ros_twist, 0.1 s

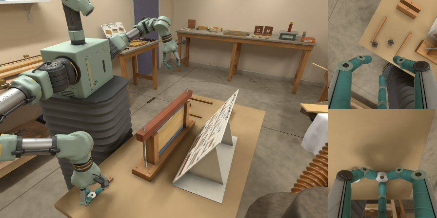R 267 -422 12, 0 0 -100, -71 -70 0, 23, tips 0 -21 133, 17 10 132, -16 9 133. L 399 364 269, 29 11 -95, 69 -71 13, 57, tips 0 36 147, 32 -18 147, -31 -18 147. Base. Camera 642 -817 651, -22 84 -50, 97 26 0

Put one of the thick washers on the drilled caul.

right_twist: {linear: {x: 0.006, y: 0.009, z: 0.029}, angular: {x: 0.00, y: 0.00, z: 0.00}}
right_gripper: {position: 0.008}
right_thumb: {thumb_x: 0.000, thumb_y: 0.000, thumb_z: 0.000}
right_index: {index_x: 0.000, index_y: 0.000, index_z: 0.000}
right_middle: {middle_x: 0.000, middle_y: 0.000, middle_z: 0.000}
left_twist: {linear: {x: 0.000, y: 0.000, z: 0.000}, angular: {x: 0.00, y: 0.00, z: 0.00}}
left_gripper: {position: 0.056}
left_thumb: {thumb_x: 0.000, thumb_y: 0.000, thumb_z: 0.000}
left_index: {index_x: 0.000, index_y: 0.000, index_z: 0.000}
left_middle: {middle_x: 0.000, middle_y: 0.000, middle_z: 0.000}
cmd_vel: {linear: {x: 0.000, y: 0.000}, angular: {z: 0.00}}
